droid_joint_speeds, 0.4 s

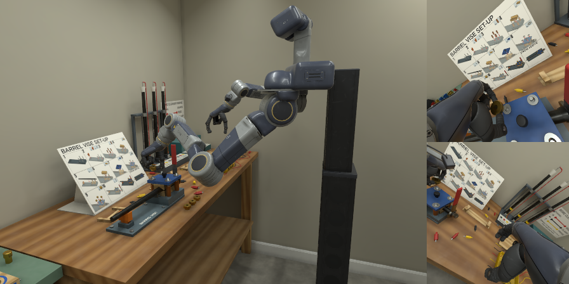R joints 59 96 -77 123 68 -82 66, 443 -185 275, 0 -1 -100, 100 0 0, 69, tips 15 5 125, 24 89 126, 6 89 126, -10 40 66, -21 39 59. L joints 24 54 -56 82 18 -86 45, 611 149 148, -1 0 -100, -98 -20 1, 14, tips 17 -26 107, 17 -65 108, 7 -45 62, -10 -43 56, -22 -42 51. Torso joints 652. Base. Camera -58 1120 501, 37 -91 -20, -93 -37 -2

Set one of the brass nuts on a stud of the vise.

[0.00, 0.00, 0.00, 0.00, 0.00, 0.00, 0.00, 0.28, 0.000, 0.000, 0.000, 0.000, 0.000, 0.000, 0.000, 0.000, 0.000, 0.000, 0.000, 0.000, 0.000, 0.000, 0.000, -0.02, -0.07, -0.03, -0.10, -0.06, 0.13, 0.01, 1.00, 0.000, 0.000, 0.000, 0.000, 0.000, 0.000, 0.000, 0.000, 0.000, 0.000, 0.000, 0.000, 0.000, 0.000, 0.000, 0.000, 0.000, 0.000, 0.000]
